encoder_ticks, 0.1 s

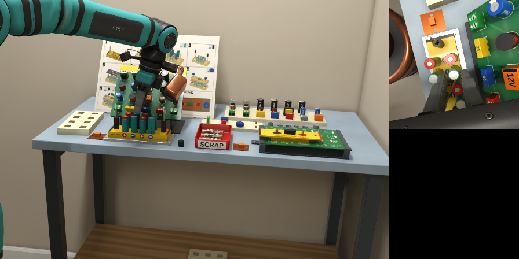R joints 30 1 102 14 85 59, 583 -238 939, 1 27 -96, 100 -2 0, 24. Camera -696 -525 1312, 94 9 -32, 10 -99 3
2388,2057,3209,2205,3013,2722,24

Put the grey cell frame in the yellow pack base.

2390,2058,3142,2202,3084,2713,24
